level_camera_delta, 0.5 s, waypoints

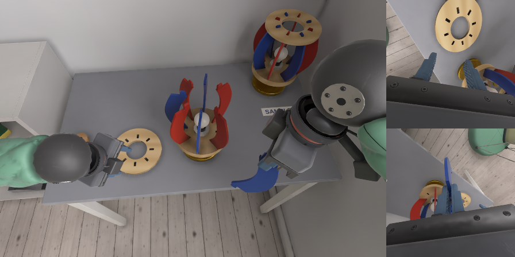R 137 378 152, -17 98 -1, -53 -10 -84, 5. L -191 546 221, 16 92 35, 41 -39 83, 55. Base. Camera 697, 0 86 51, 100 0 0

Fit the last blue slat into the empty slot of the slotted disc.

R499512642504467487499 L454551557492547534500 B500500500
